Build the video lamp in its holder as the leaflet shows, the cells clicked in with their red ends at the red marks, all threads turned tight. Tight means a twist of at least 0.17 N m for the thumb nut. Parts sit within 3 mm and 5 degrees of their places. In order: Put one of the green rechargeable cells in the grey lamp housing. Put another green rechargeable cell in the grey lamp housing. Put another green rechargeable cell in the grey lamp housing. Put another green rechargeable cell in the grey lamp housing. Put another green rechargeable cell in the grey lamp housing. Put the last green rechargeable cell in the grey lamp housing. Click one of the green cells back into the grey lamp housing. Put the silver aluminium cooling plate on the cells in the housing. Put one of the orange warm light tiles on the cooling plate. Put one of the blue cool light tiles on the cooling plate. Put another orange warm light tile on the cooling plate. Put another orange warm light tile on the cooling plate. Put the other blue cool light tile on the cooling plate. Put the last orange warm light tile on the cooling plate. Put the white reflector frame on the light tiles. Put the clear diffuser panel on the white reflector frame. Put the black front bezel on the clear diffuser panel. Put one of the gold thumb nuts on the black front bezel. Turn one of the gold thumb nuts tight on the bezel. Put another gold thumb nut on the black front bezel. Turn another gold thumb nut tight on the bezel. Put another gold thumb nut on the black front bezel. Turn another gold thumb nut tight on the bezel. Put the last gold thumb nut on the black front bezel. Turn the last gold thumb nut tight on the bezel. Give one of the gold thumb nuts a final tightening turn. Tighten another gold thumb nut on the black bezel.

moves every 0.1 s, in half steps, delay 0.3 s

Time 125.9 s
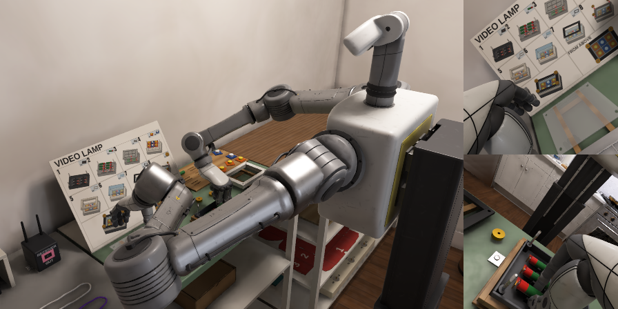C526 R493697554501600500576499436002t516536634i517560635m507549568r489547560e545617590 L436675486500600500577500436104t508517629i525381631m506381632r489380628e465617381

Rt501518494
R504504501t502529488i504474488m500500501
R504506501t505542478i507462477
R504512501t505543477i507461476
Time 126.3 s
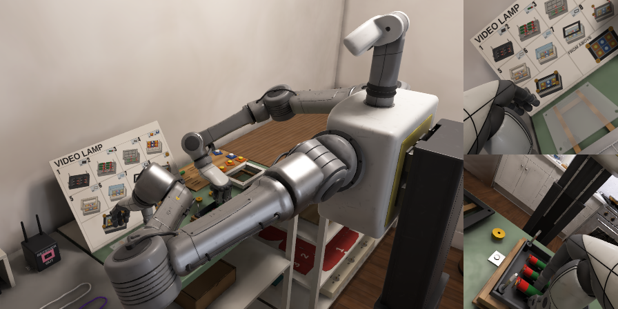C526 R493697554501600500576499436001t516537634i518560635m507549568r489547560e545617590 L436675486500600500577500436104t508517629i525381631m506381632r489380628e465617381

R506524500t505542477i508461475m500500499
R506530500t505542477i508460475
R506530502t506542478
R506532502t506541478
Rt506541478
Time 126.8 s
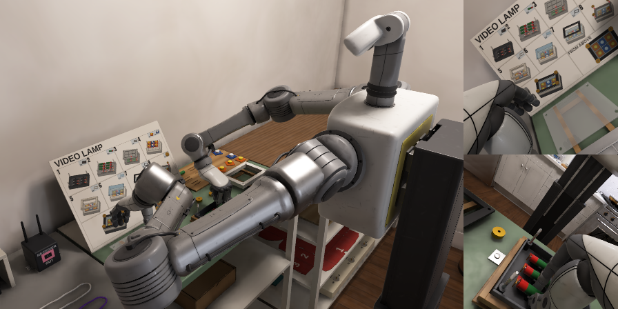C526 R493698553501600500576499435000t516538634i518560635m507549568r489547560e545618589 L437674486500600500577500436104t508517629i525381631m506381632r489380628e465617381

R507518504t506542478
R507504504t506542478
R506496502t506542478
Rt506542478
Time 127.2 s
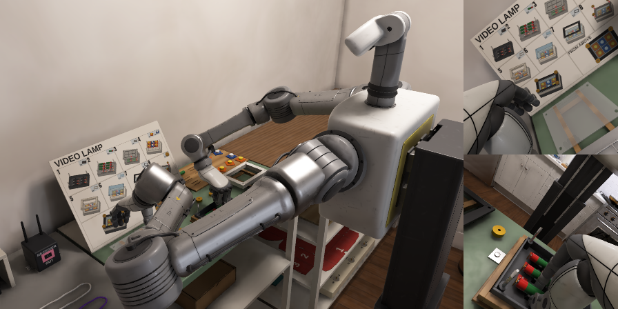C526 R492699553501600500576499436001t516537634i518560635m507549568r489547560e545619589 L436675486500600500577500436104t508517629i525381631m506381632r489380628e465617381

Rt506541478
Rt505538481i508463478
Rt506542478i509459474
R504498501t502523491i504478490
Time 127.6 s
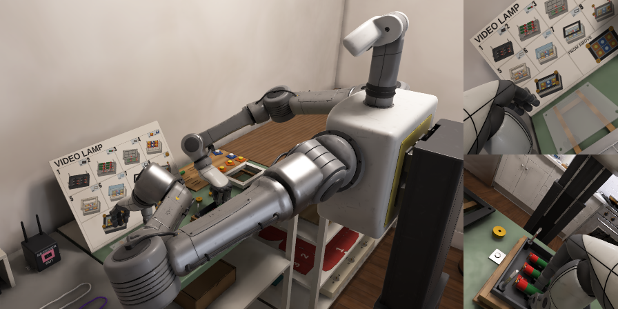C526 R493698554501600500576499436001t516538634i518560635m507549568r489547560e545618589 L436675486500600500577500436104t508517629i525381631m506381632r489380628e465617381

R504494501t500501500i501500500
Rt500499500i500501500
hold
R504488501i500500499
R504474501t500500499i500501500
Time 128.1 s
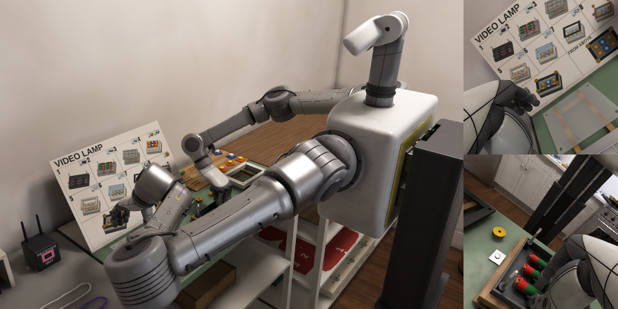C526 R493698554501600500576499436003t516536634i518562636m507549568r489547560e545618590 L436675486500600500577500436104t508517629i525381631m506381632r489380628e465617381

R502454504500484500500t499496500i499505500m500500501
R498434509500458500500t499493500i499509500m500501504r500498505
R488432521500430500500t499491500i499511500m500498507r500499506
R478450536500408500500t499495500m500499504r500499506
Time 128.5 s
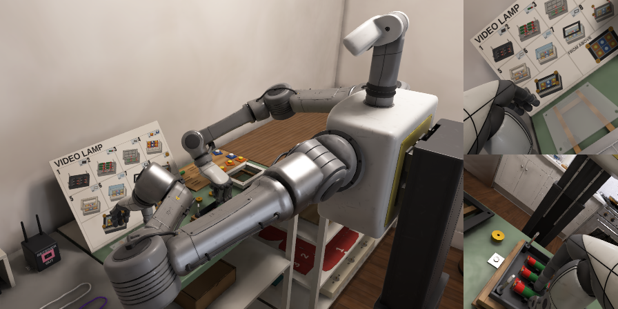C526 R493693554501600500579499439005t516535634i517563635m507549568r489547560e545615590 L436674486500600500577500436104t508517629i525381631m506381632r489380628e465617381

R465472554500396500500m500499506r500499505
R455486572503390500500m500500506r500498505
R449494585503390500500
R446496593503390500500
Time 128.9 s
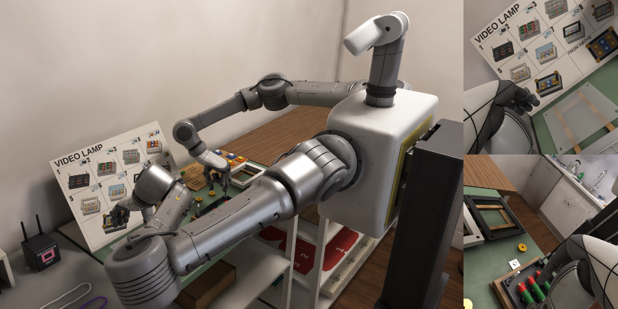C526 R488683561500600499600500496017t515527634i516574635m507547575r489545568e536604582 L436675486500600500577500436104t508517629i525381631m506381632r489380628e465617381

R443498596502390501500
R441498594503390503500
R443498596503390503500
R443496596503388503500
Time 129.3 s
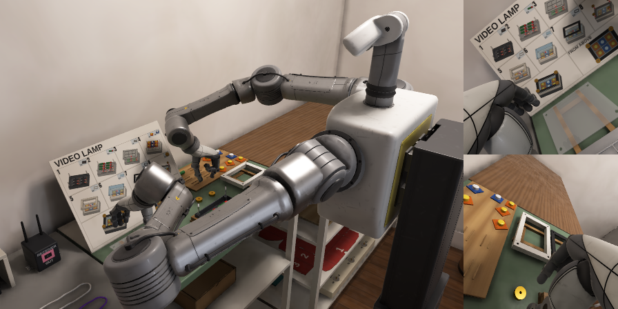C526 R476682580501600499572500569018t515527634i516574635m507547580r489543571e533596577 L436675486500600500577500436104t508517629i525381631m506381632r489380628e465617381

R446496593500388503500
R450498584500388503500
R461512569500390503500
R470534551500394503500
